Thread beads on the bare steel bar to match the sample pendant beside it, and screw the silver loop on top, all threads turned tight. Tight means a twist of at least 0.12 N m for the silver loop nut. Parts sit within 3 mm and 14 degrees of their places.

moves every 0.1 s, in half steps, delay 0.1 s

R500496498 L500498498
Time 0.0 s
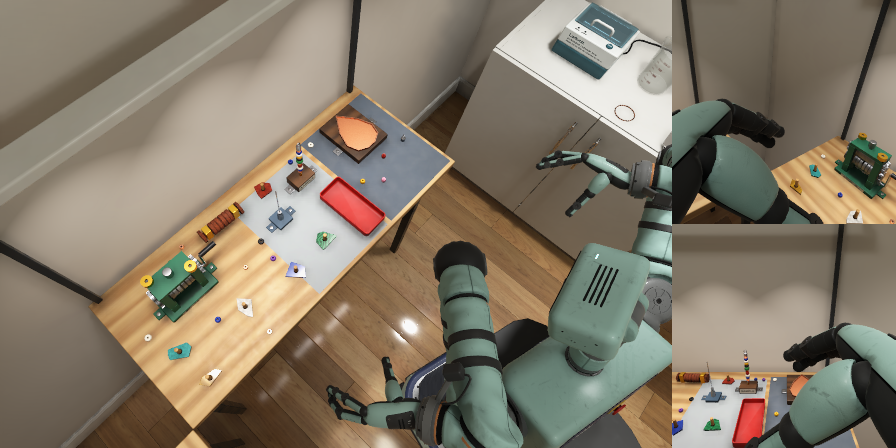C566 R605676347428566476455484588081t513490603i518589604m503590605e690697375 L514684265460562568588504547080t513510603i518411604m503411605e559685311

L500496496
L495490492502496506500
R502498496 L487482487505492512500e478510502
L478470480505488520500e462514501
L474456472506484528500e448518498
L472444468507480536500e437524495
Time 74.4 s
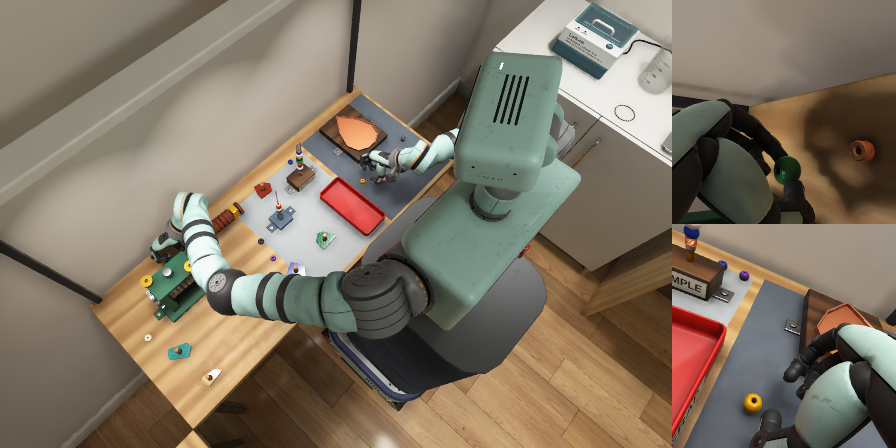C566 R530779412469593480446500584017t514519590i514560591m506537562e625733431 L401778348506591460599501516008t514476590i515448592m506463559e453712305

R502498500 L559446564500524498500
L563450566498524498500
L567450561498526500500
L570448553500526500500e497488510
L576446545500526498500e495486510
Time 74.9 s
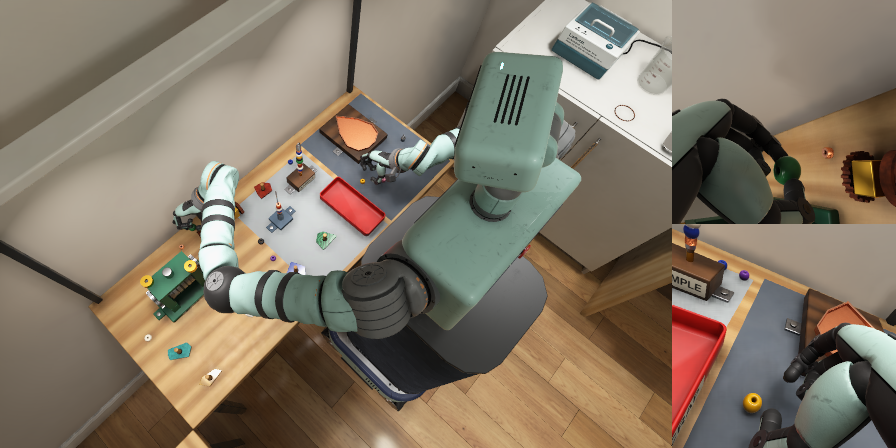C566 R530779412469593480446500584017t514519590i514560591m506537562e625733431 L417764365496591459600501492008t514476590i515448592m506463559e453710308

L581446534500528498500e497490508
L584448526500528498500e496490504
L587450514500526498500
L590450503500524500500
L592450499500526500500e489464509
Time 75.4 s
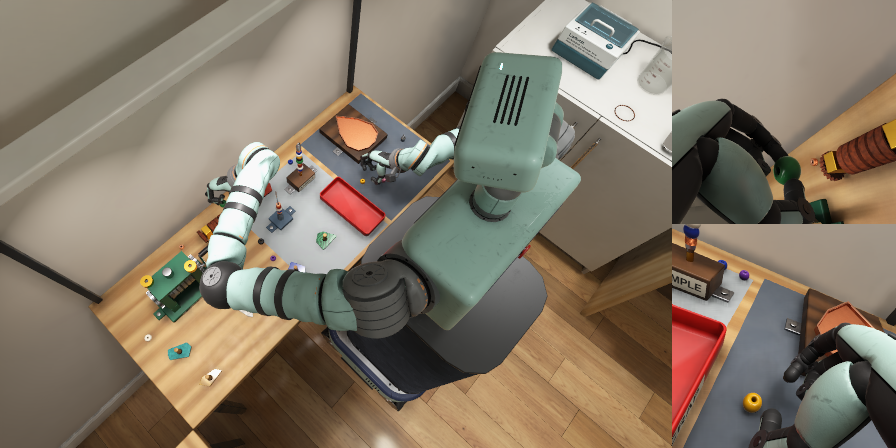C566 R530779412469593480446500584017t514519590i514560591m506537562e625733431 L440750373486591462594501466008t514476590i515448592m506463559e451706308

L592452497498526498500e484432521
L588456495498522498500e484410533
L580464498498520498500e491410541
L561488508498512498500e501442544
L537508515498504498500e509484539
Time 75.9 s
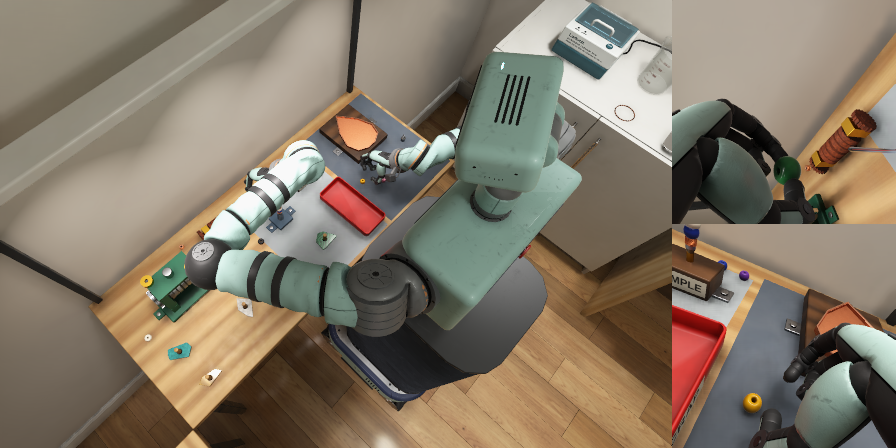C566 R530779412469593480446500584017t514519590i514560591m506537562e625733431 L462740373477591466584501446008t514476590i515448592m506463559e449687317

L517510511e505502520
L504504502500500498500e502502506
hold
hold
L502496498
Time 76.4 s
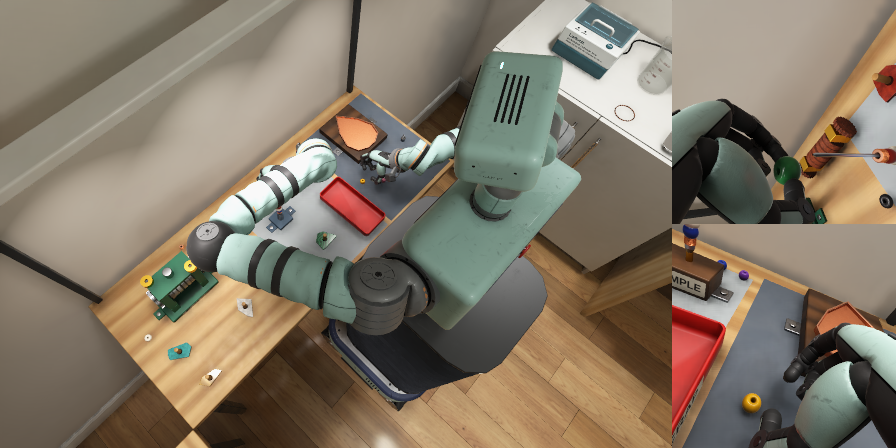C566 R530779412469593480446500584017t514519590i514560591m506537562e625733431 L465742375477591465584500445008t514476590i515448592m506463559e449687320

hold
L504496504
L511498513
L513500515
L511500511
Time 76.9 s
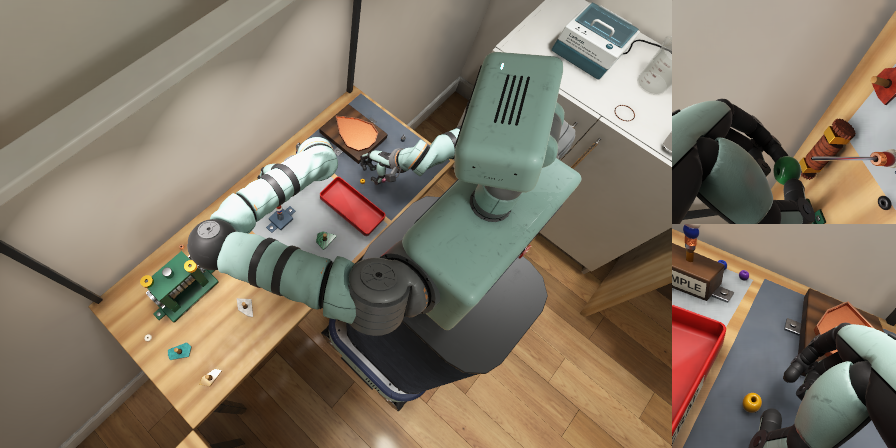C566 R530779412469593480446500584017t514519590i514560591m506537562e625733431 L467742377477591465584500445008t514476590i515448592m506463559e451687323

L506502506
L502504500
L502506498
L502508498
L502514498
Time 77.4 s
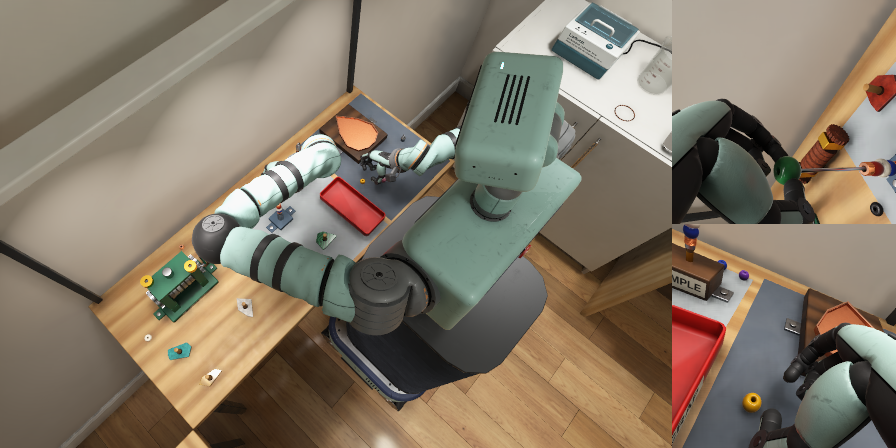C566 R530779412469593480446500584017t514519590i514560591m506537562e625733431 L468744379478591465584500445008t514476590i515448592m506463559e451688324

L500522498
L500520498510500495500
L502510496521500486500e490540453
L502502494531500480500
L500502494533500480500t501500500
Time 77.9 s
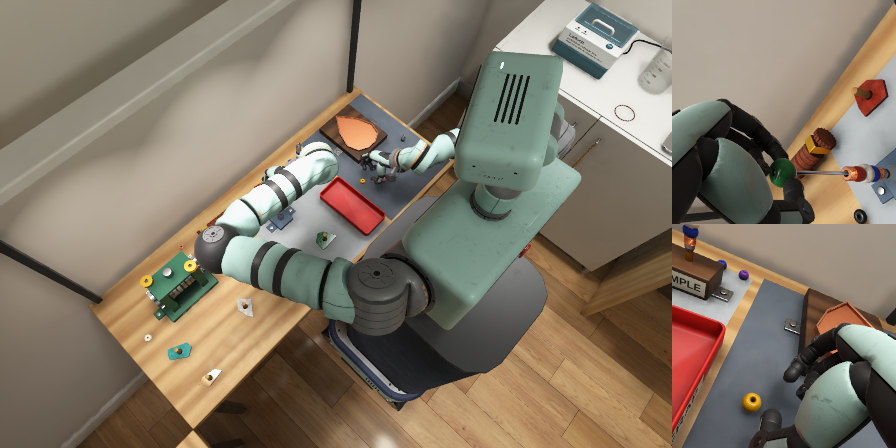C566 R530779413469593480446500584017t514519590i514560591m506537562e625733431 L468749379484596475584500445008t514476590i515448592m506463559e450696316

L500508496533500480500
L500518496533500480500i500503499
L502526496533500480500
L502528496533500480500
L500530496533500480500
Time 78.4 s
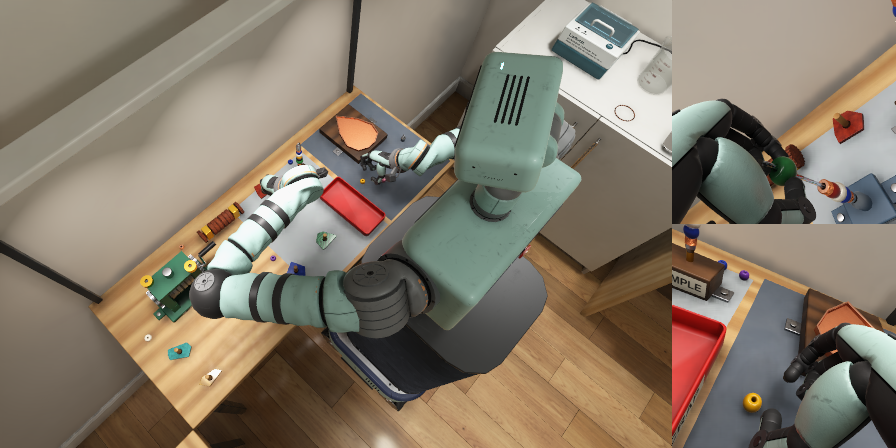C566 R530779412469593480446500584017t514519590i514560591m506537562e625733431 L468754380503600506584500446008t515476590i515448592m506463559e449705297

L500532496532500478500
L502526496529500480500
L502518496525500484500
L502512498517500489500t499500500
L502506500t499499500
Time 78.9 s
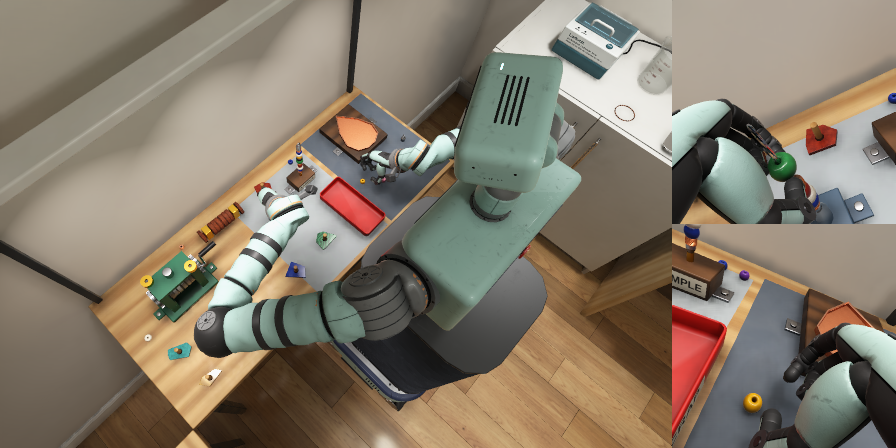C566 R530779412469593480446500584017t514519590i514560591m506537562e625733431 L469761380520593531584500445007t515476590i515450591m506463559e452710284

L502502500i500500499
L502500500502500500500t499503500i499495500m500500501
Lt500507501i499490500m500500502
Li499489501
Lt500504500m499500502
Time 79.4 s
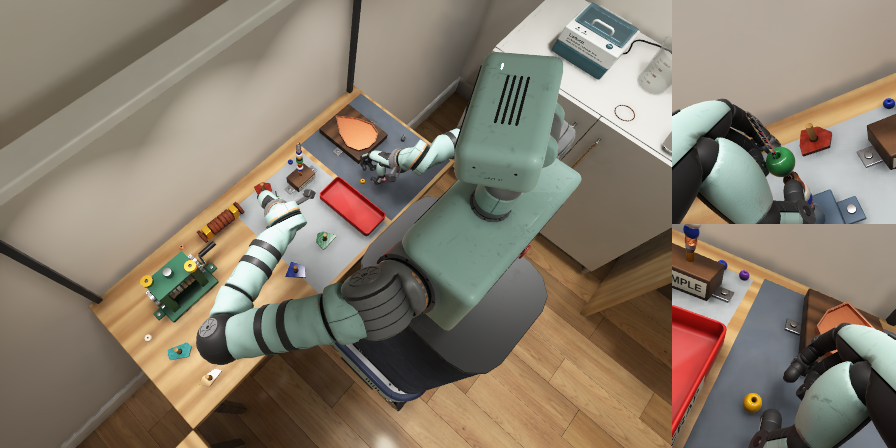C566 R530779412469593480446500584017t514519590i514560591m506537562e625733431 L469761380522592533584500445014t514480591i514443591m506464560e453710283

Lm499500503
hold
hold
hold
hold
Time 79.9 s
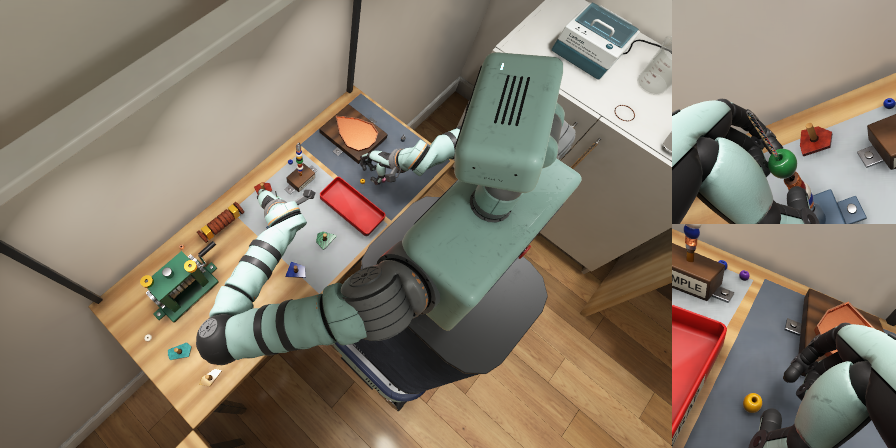C566 R530779412469593480446500584017t514519590i514560591m506537562e625733431 L469761380522592533584500445019t514483590i514438592m505464563e453710283

hold
Lm501499500
L504498500
hold
hold
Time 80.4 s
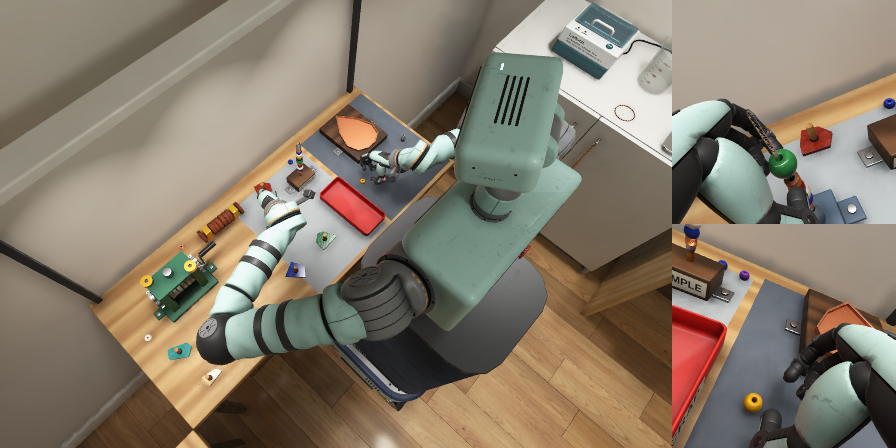C566 R530779412469593480446500584017t514519590i514560591m506537562e625733431 L469762380522592533584500445019t514483590i514438592m506463563e453710284

L495482488
L486474475500496500500t500499500i500501500m500501500
L477492460498486500500
L472520448498476500500e507498461
L468540442498470502500e513510461
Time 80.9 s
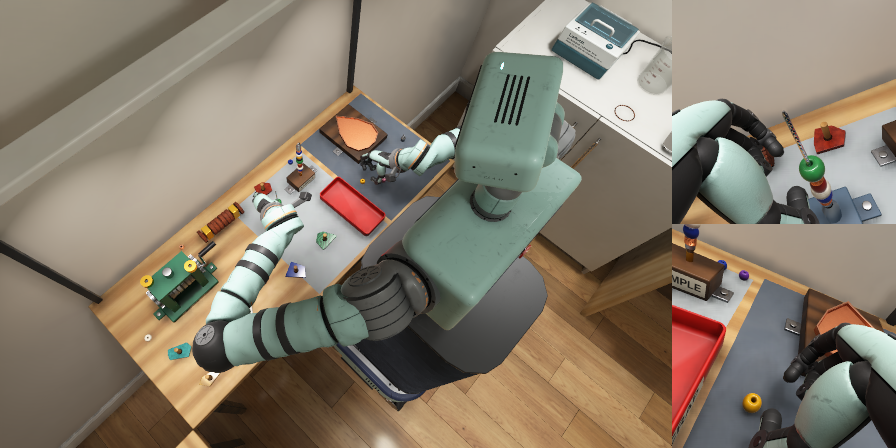C566 R530779412469593480446500584017t514519590i514560591m506537562e625733431 L465760374519592534588499452018t514482590i514439592m506463563e453707276

L467550440498466502500e519520462
L470552446498468502500
L475552454498472502500
L486550473498482500500
L495542492500492500500
